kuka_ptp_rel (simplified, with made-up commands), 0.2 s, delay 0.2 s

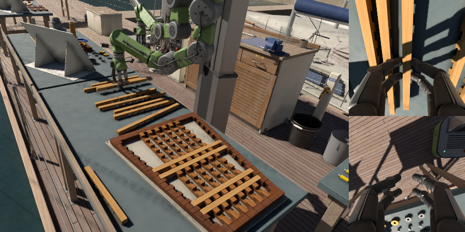R joints 72 -12 75 47 124 142 -38, 215 -608 85, 0 0 -100, 0 100 0, 23, tips 18 -19 146, 18 19 146, -18 19 146, -18 -19 146. L joints -41 0 47 62 127 139 98, 419 -99 32, 0 -1 -100, -34 94 -1, 11, tips 19 13 146, 18 -14 146, -18 -14 146, -18 14 146. Torso joints 739. Base. Camera 523 1213 633, -27 -81 -52, -96 28 7

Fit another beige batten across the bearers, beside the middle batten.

R: GRIP(22.6)
L: PTP_REL {A1 -0.01, A2 -0.23, A3 1.59, A4 -0.57, A5 -1.36, A6 1.74, A7 -1.35}
L: GRIP(0.6)
